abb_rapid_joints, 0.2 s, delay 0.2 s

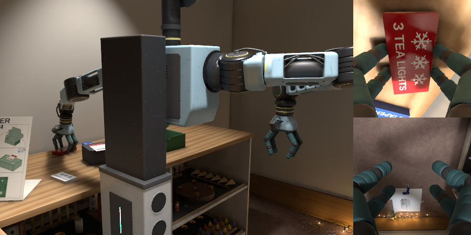R joints 105 73 -119 133 82 -76 -30, 349 -249 912, 1 0 -100, 0 100 0, 50, tips 18 -33 131, 19 33 131, -19 33 131, -19 -33 131. L joints 127 119 -136 46 80 -65 -131, 69 781 782, -5 11 -99, -37 92 12, 52, tips 18 33 130, 19 -36 131, -19 -35 131, -19 33 131. Torso joints 709. Base. Camera -671 -694 1230, 72 67 -18, 68 -73 0
T_ROB_R: MoveAbsJ [104.8,72.8,-119.4,132.9,82.5,-75.5,-30.0], vmax, fine, tool0;
T_ROB_R: g_MoveTo 49.6;
T_ROB_R: Set_thumb [18.4,-32.9,130.6];
T_ROB_R: Set_index [18.6,32.9,130.9];
T_ROB_R: Set_middle [-18.6,32.8,130.9];
T_ROB_R: Set_ring [-18.6,-32.6,130.9];
T_ROB_L: MoveAbsJ [127.3,119.4,-135.6,45.7,79.6,-64.8,-131.4], vmax, fine, tool0;
T_ROB_L: g_MoveTo 52.3;
T_ROB_L: Set_thumb [18.4,33.0,130.5];
T_ROB_L: Set_index [18.6,-35.5,131.0];
T_ROB_L: Set_middle [-18.6,-35.3,131.1];
T_ROB_L: Set_ring [-18.6,33.2,130.8];
Set_torso [708.7];
Set_base [0.0,0.0,0.0];

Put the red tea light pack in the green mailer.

T_ROB_R: g_MoveTo 48.9;
T_ROB_R: Set_thumb [18.4,-32.6,130.6];
T_ROB_R: Set_index [18.6,32.4,130.8];
T_ROB_R: Set_middle [-18.6,33.0,130.5];
T_ROB_R: Set_ring [-18.6,-33.0,131.0];
T_ROB_L: MoveAbsJ [117.6,121.3,-125.1,54.5,78.7,-68.7,-127.9], vmax, fine, tool0;
T_ROB_L: g_MoveTo 37.7;
T_ROB_L: Set_thumb [18.3,23.1,128.8];
T_ROB_L: Set_index [18.6,-18.8,128.1];
T_ROB_L: Set_middle [-18.6,-18.4,128.3];
T_ROB_L: Set_ring [-18.6,18.1,127.9];
Set_base [-0.1,0.2,0.0];
